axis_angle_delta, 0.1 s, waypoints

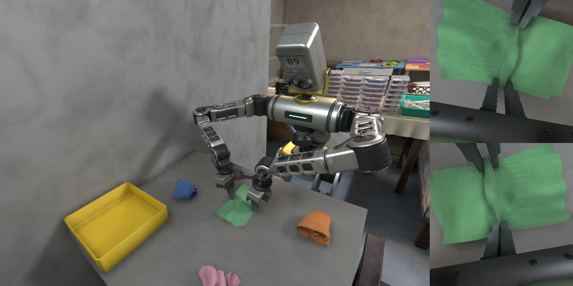R 416 -125 19, -1 21 -98, 100 8 0, 2. L 410 -16 17, 1 -20 -98, -100 -8 1, 13. Base. Camera 943 330 637, -63 -63 -45, -68 73 -8

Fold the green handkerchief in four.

right position: 0.0 0.0 0.0; rotation: 0.38 0.73 0.57 0.4; gripper: 0.4
left position: 0.0 0.0 0.1; rotation: -0.99 -0.05 -0.14 0.4; gripper: 1.1
base: 0.0 0.0 0.0
